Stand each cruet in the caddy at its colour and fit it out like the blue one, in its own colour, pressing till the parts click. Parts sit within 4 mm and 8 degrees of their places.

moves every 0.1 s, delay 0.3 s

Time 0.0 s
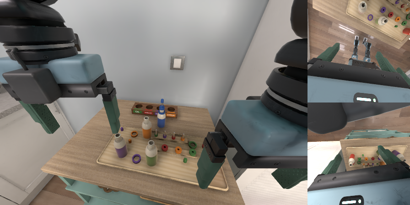C532 R533547269499600500400499500110e609509274 L468539287501600500600499499110e394503271 E500533

hold
R500496499e497507508 L500496499e501503505
R500488499501500500500e490515520 L500488498501500500500e502505511
R499480499e485515524 L501479499e504501512
R499474499501500500500e482510520 L501474499501500500500e506496510
R500474499501500500500e483505514 L500474499e506493507
R500476499e485501508 L500476498e505490503
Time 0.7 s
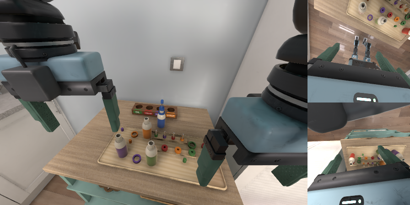C532 R533546270499600501400499500110e607515279 L468538287501600501600499499110e394507275 E500533

R500481500e491496501 L500480499e505490500
R500486501e497493495 L500487502e505495501
R500493502499500500500e504492490 L500494503499500500500e504499501
R500499503498500500500e504496492 L500500503499500500500e503504502
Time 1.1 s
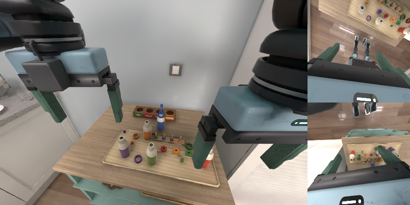C532 R533546276499600502400499500110e600528292 L468538293501600502600499499110e397515284 E500533

L500505503
R500502501
L500497500500500500500
hold
